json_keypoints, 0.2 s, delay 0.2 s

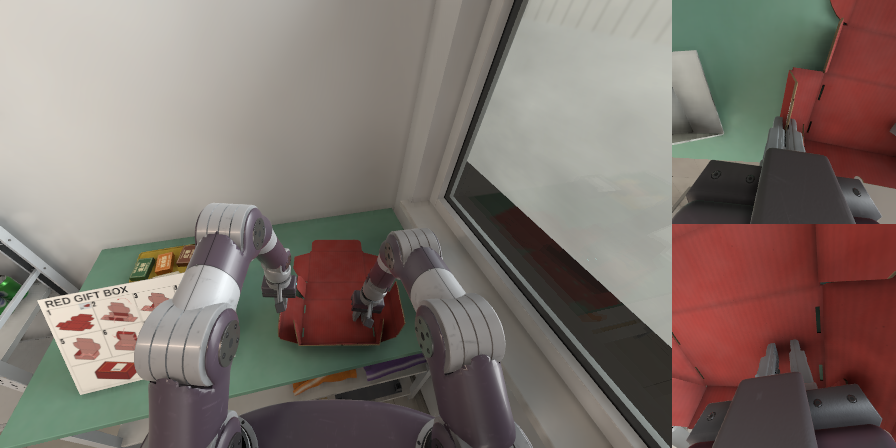R 457 -75 18, 0 20 -98, 2 -98 -20, 19. L 453 175 107, -1 7 -100, 2 -100 -7, 6. Base. Camera 23 2 872, 72 0 -69, 1 -100 0
{"right": {"points": [457.8, -99.7, 135.1, 456.9, -56.0, 21.6, 457.6, -94.4, 13.6]}, "left": {"points": [454.3, 166.4, 227.1, 453.7, 161.4, 106.5, 453.1, 187.7, 108.3]}, "base": [0.0, 0.0, 0.000]}

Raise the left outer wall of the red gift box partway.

{"right": {"points": [456.9, -100.4, 127.8, 455.7, -55.5, 14.8, 456.5, -94.4, 6.3]}, "left": {"points": [456.4, 101.0, 250.9, 455.3, 114.4, 130.9, 455.0, 139.6, 136.5]}, "base": [-0.1, 0.0, 0.000]}
